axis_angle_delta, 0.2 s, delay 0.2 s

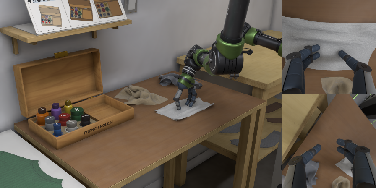R 401 -227 933, 0 0 -100, -77 64 0, 40, tips 0 -29 146, 12 28 146, -12 28 147. L 438 63 837, 0 0 -100, -1 100 0, 48, tips 0 34 146, 12 -32 146, -12 -31 146. Base. Camera -588 1193 1527, 70 -60 -39, -64 -77 1

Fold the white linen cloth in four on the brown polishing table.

right position: 0.1 0.0 0.0; rotation: -0.20 0.98 -0.02 0.1; gripper: 4.0; thumb: 0.0 0.0 0.0; index: 0.0 0.0 0.0; middle: 0.0 0.0 0.0
left position: 0.0 0.0 -0.4; rotation: 0.48 0.82 -0.33 0.2; gripper: 2.6; thumb: 0.0 -1.4 -0.4; index: 0.0 1.0 -0.2; middle: 0.0 1.0 -0.2
base: 0.0 0.0 0.0
